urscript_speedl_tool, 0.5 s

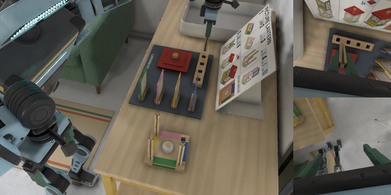R -215 613 340, 0 100 0, -39 0 -92, 110. L 263 724 1012, 1 100 -1, -27 -1 -96, 15. Base. Camera 904, 0 75 66, 100 0 0

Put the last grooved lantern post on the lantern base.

speedl(in_tool([0.000, 0.000, 0.000, 0.00, 0.00, 0.00]), a=5) # right
rq_move(0) # right
speedl(in_tool([0.002, 0.212, -0.099, -0.04, -0.06, -0.01]), a=5) # left
rq_move(254) # left
set_base([0.000, 0.000, 0.000])
